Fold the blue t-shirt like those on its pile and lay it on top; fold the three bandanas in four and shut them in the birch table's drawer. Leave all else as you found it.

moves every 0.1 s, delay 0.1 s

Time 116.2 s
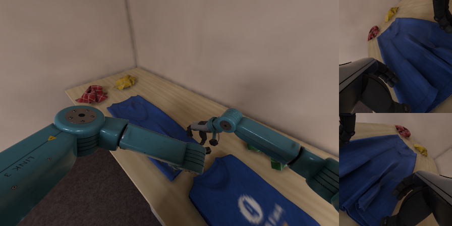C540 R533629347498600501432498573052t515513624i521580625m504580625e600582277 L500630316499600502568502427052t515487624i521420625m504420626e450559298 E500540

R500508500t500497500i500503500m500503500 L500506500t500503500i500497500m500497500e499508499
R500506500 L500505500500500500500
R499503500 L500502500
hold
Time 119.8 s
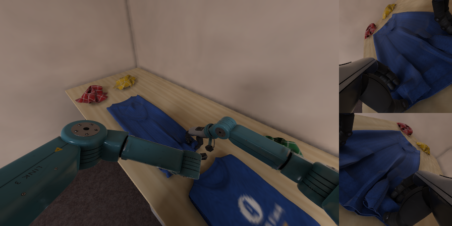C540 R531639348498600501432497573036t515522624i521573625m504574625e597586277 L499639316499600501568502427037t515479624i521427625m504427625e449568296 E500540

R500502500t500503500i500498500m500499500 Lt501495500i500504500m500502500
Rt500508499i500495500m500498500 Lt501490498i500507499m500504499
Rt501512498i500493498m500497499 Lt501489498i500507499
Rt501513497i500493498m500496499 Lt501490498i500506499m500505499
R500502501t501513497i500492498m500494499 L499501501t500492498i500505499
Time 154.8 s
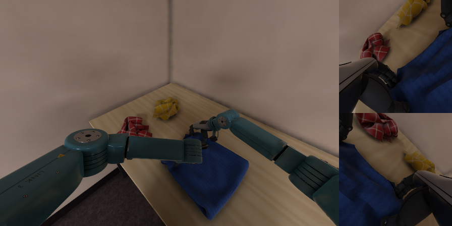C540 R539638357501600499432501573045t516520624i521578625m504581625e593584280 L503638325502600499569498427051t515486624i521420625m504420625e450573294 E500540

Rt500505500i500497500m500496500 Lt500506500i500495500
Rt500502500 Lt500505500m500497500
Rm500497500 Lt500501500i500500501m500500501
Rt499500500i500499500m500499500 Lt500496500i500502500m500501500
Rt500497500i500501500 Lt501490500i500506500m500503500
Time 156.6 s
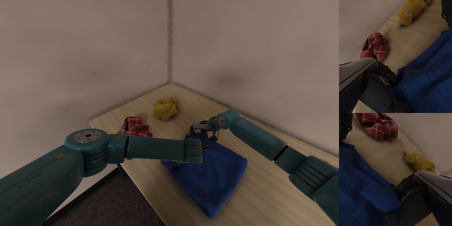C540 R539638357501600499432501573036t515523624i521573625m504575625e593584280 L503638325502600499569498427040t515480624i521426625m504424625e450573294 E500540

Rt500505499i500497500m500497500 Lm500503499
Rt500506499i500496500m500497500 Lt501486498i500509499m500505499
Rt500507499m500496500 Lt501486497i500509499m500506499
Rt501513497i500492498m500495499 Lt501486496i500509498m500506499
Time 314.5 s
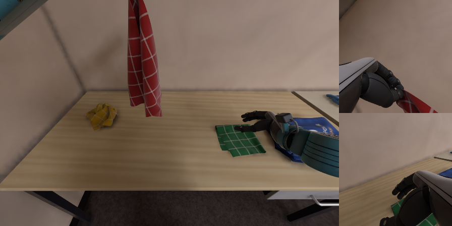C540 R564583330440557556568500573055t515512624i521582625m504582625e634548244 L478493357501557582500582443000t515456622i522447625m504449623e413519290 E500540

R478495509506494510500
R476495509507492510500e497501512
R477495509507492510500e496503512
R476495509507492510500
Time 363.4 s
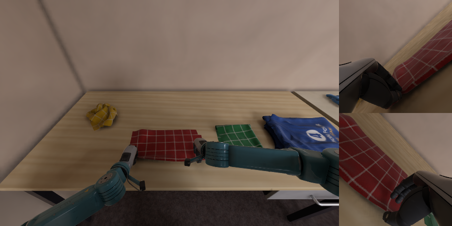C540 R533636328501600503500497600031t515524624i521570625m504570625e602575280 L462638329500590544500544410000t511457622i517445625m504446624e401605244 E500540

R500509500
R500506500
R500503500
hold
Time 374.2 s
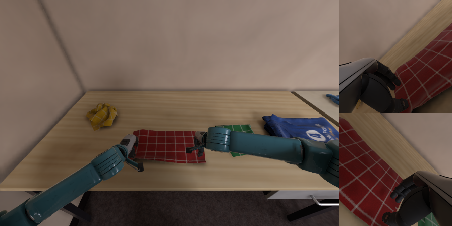C540 R534628338500600498500502600033t515523625i521571626m504571626e601570284 L460628338500597523500523403032t515476624i521430625m504429626e403600259 E500540

R502492536502500500500 L495491537491500500500e511485533
R501497536502500500500e488495510 L495495537492500500500e512485530
R501503536502500500500e486497510 L495500538493500500500e515487527
R501506535502500500500e484499509 L495503538494500500500e517487525
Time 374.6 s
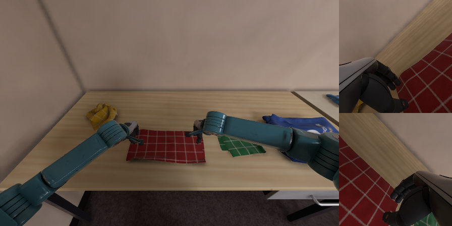C540 R535626351500600500500500600032t515523625i521570626m504571625e595567288 L458626351500599512500512401032t515476624i521430625m504429626e408594271 E500540

R501507534502500500500e483501508 L495504536494500500500
R501506528502500500500 L496504530495500500500
R501504520 L497503522497500500500
R501502510 L499501511
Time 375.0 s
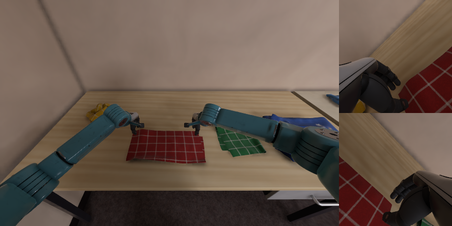C540 R535629365501600502500498600032t515523625i521570626m504571625e589568291 L457627366500600502500502400032t515476624i521430625m504429626e415588280 E500540

L499500504
R500500500
hold
hold
R500503500 L499503499
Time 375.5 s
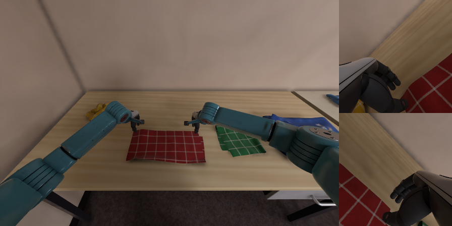C540 R535629366500600502500498600032t515523625i521570626m504571625e588568291 L456627367500600503500503400032t515476624i521430625m504429626e416588280 E500540

R500505499 L498506498499500500500
R501508498 L497510497
R502510498 L496513496499500500500
R502512498499500500500 L496515496
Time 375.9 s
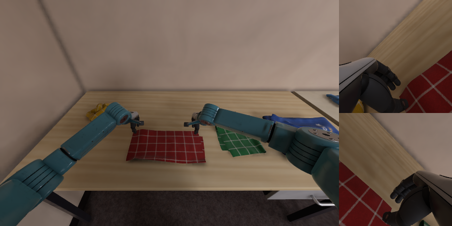C540 R535631365501600502500498600032t515523625i521570626m504571625e588570290 L455630366500600502500502400032t515476624i521430625m504429626e415589279 E500540

R501513498 L496514497499500500500
R500514498 L497515498
R500514499 L499515499
R500512500 L501512500
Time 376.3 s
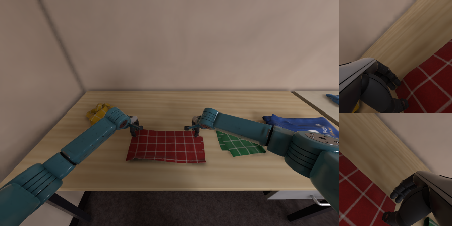C540 R536637365500600501500499600032t515523625i521570626m504571625e587572290 L454637365500600501500501400032t515476624i521430625m504429626e415591278 E500540

R500509500 L501508500
R500505500 L500505500
hold
hold
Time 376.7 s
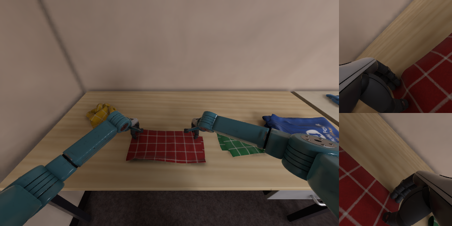C540 R536639365500600501500499600032t515523624i521570626m504571625e587573290 L454639365500600501500501400032t515476624i521430625m504429626e416592278 E500540

R500504499t500502500i500498500m500499500 L500503499t500497500i500501500m500501500
Rt501507499i500495499m500497499 Lt501492499i500504499m500503499
R501504498t502514497i500490498m500495499 L499503498t502486497i500509498m500505498
R501503498t502522494i500486496m500493498 L499503498t502479494i500513497m500507498
R500503498t502523492i499485495m500492497 L500502498t502477492i499514496m500508498
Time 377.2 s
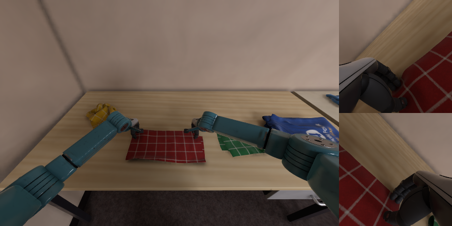C540 R536639364500600501500499600013t516535622i521560624m504566624e587573289 L454639364500600501500501400013t516464622i521438624m504434624e416592277 E500540

R500502498t502518494i499488496m500492498 L500501498i499511496m500507498
R500501498 Lt501489496i500509497m500505499
R500500498i500493498m500496500 L500500498m500504499
R500500498i500492498m500496500 L500500498t502489496i500511497m500504500
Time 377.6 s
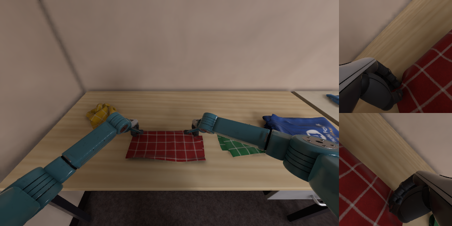C540 R536640363500600501500499600000t516547619i520555622m504559623e588574289 L454640363500600501500501400000t516456620i521441623m504440622e415593276 E500540

R501501498t499488506i501506503m500503503 L500501498t501488495i499512496m500504499
R500501498t499488505 L500501498t501487495i499513496m501504500
R500501498t500497502i500501500m500502501 L500501498m501504499
R500502498t501510497i500494498m500496499 L499501498t502486494i499514495
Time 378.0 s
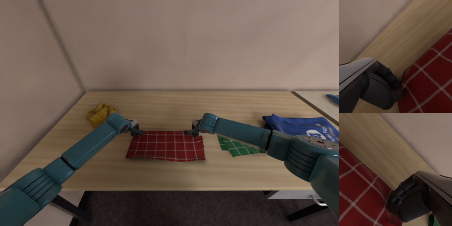C540 R536639363500600502500498600003t515540623i521558624m504559625e588574289 L454639363500600501500501400000t516455620i521442624m505443623e415593276 E500540

R500502498t502518493i499488496m500493498 Lt502485493i499515494m500505498
R500502497t503519491i499487495m500493497 L500501498
Rt503516492i499488495m500495498 L500501498t502484493
Rm500496498
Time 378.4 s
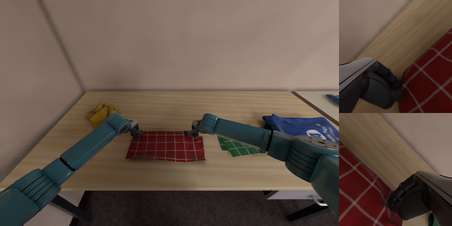C540 R536639362501600502500498600000t514548620i521555624m504554623e589574288 L454639362500600501500501400000t516455621i521442624m504444623e414593275 E500540

Rt501490505i500503502m500502503
Rt501494505i500500502m500500503 Li499516494
Rm500498502 Lm500505498
Rt501501501i500497500m500496500 L500502500
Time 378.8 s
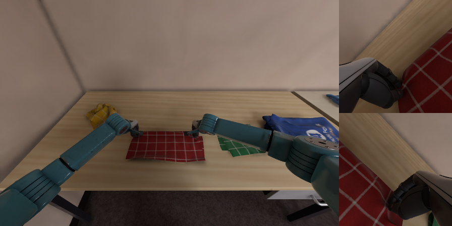C540 R536639362500600502500498600000t514544624i521555625m504554625e589574289 L454639362500600501500501400000t516455621i522442624m504444623e414593275 E500540

Rt501503500i500495500m500495500 Lt502483492
Rm500495500 Lm500505498
Ri500494499m500495500
R500504499t501505498i500494498m500497499
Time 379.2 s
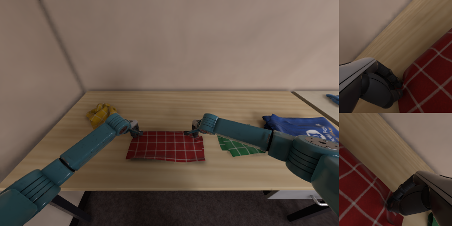C540 R536639362500600502500498600000t514544625i521553626m504551626e589574289 L454639362500600501500501400000t516455621i522443625m504445623e414593275 E500540

Rt502516494i499487495m501494497 Lm501505498
Rt504526488i498481491m501491494
Rt504528487i497480491
Li498516493
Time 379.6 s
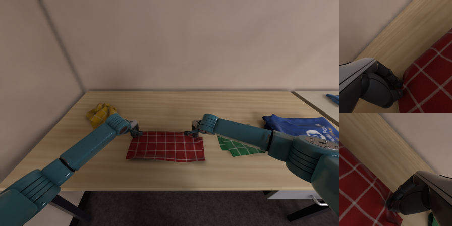C540 R536639362500600502500498600000t513547624i521551626m504548625e589574289 L454639362500600501500501400000t516455621i522443625m504445623e414593275 E500540

Ri498481491
hold
R500502499 L500501500
R500500499 L500499499500500500500
R500497498e502495501 L500495499
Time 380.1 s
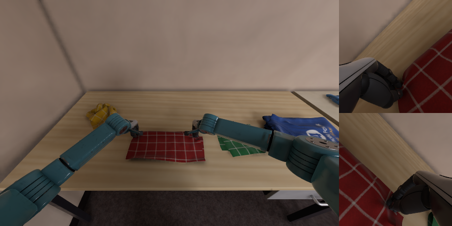C540 R536639362501600502500498600000t514548624i522550626m504548625e589574288 L454639361500600501500501400000t515455621i522443625m504445623e414593275 E500540

R500492498 L500491498501500500500
R500487498501500500500 L500487498
R500485498502500500500 L500487497501500500500
R500487498 L500487498501500500500m500505498
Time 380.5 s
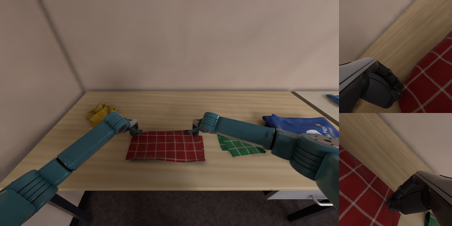C540 R536635361501600503500497600000t513548624i522550626m504548625e591571288 L454635360500600502500502400000t515455621i522443625m504445623e412593275 E500540

R499490498t502500500i499498499m500501500 L500489498501500500500
R500493499t502499500 L500492499501500500500
R500496500t502501499i499496498
R500499500501500500500t502508497i499491497m501497499
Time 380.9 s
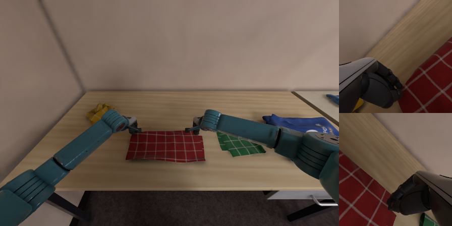C540 R536631360501600503500497600000t514545624i522552626m504550625e592570288 L454631360500600504500504400000t515455621i522443625m504445623e411592275 E500540

Rt502508496
Rt501504498i499494498m500499499
Rt500498500i499499499m499501500
hold
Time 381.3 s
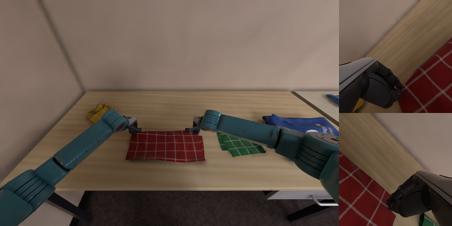C540 R536631360501600504500496600000t514545624i522551626m504549625e592570288 L454631360500600504500504400000t515455621i522443625m504445623e411592275 E500540

Rt500500499i500498499
Rt500501499
R500501501499500500500t500500499i500498499m500501500
R500502503498500500500t500496500i500502500m499505501
R499502506497500501500t500492501i500505501m500507501
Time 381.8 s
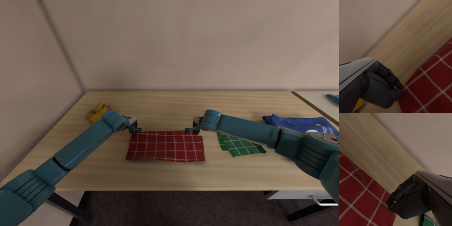C540 R536632360500600503500497600000t514544623i522552625m503550625e592570289 L454631360500600504500504400000t515455621i522443625m504445623e411592275 E500540

R498503507497500501500t500485501i501511501m500510501
R498503506497500500500t500492501i500506500m501506500
R499503506497500499500t501491501i499509500m500508500
R500504506497500500500t501498500i499503500m500504500
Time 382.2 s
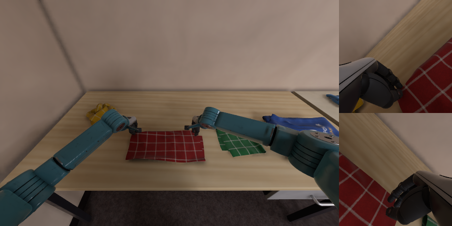C540 R535633363500600499500501600012t514532624i523560626m504559626e588570290 L454631360500600504500504400000t515455621i522443625m504445623e411592275 E500540

R499505506t501493500i499508500m500508500
R500506505499500500500t500497500i500503500m500503500
R500507504t500493500i500507499m501507499
R500508503t500494500i499506499m501506499
